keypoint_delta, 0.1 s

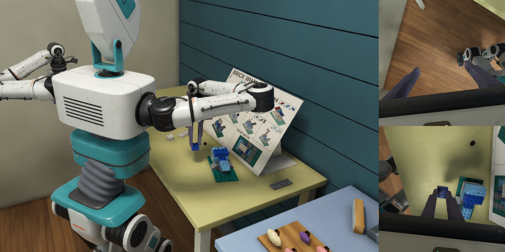R 34 676 1172, -1 100 1, 99 1 17, 24. L -585 596 1389, 0 100 0, 88 0 -48, 128. Base. Camera 1569, 1 45 89, 100 -1 0

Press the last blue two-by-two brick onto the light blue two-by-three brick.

R552490468524500502477499494 L500500500500500500500499500 B500500500
